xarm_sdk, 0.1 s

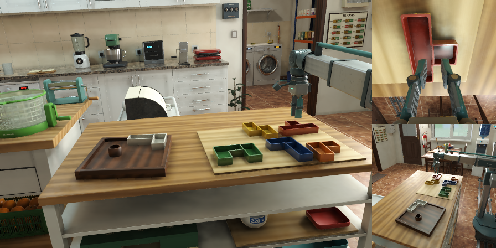R 8 -767 84, 0 0 -100, 0 -100 0, 24. Base. Camera 585 305 453, -9 -94 -33, -99 12 -5
arm.set_servo_cartesian([8.3, -767.5, 83.9, -179.8, 0.0, -0.1])
arm.set_gripper_position(213)
base.move(0.0, 0.0, 0.0)

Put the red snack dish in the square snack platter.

arm.set_servo_cartesian([8.5, -765.2, 55.4, -179.7, -0.1, -0.4])
